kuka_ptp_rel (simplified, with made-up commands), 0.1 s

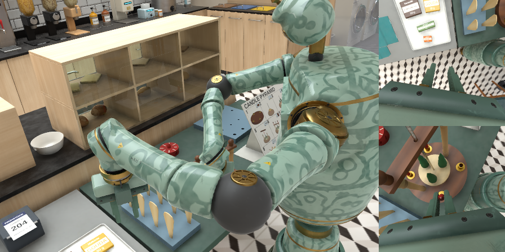R joints 86 -10 -113 90 -140 124 -37, 330 2 123, 6 -50 -86, -99 -13 0, 12. L joints 118 70 -108 98 134 -107 6, 460 405 323, 5 -7 -100, -82 -58 0, 30. Torso joints 371. Base. Camera 129 901 853, 27 -84 -48, -96 -27 -7

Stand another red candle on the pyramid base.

R: PTP_REL {A1 -0.13, A2 0.17, A3 -0.20, A4 -0.09, A5 -0.14, A6 -0.48, A7 -0.23}
R: GRIP(0.0)
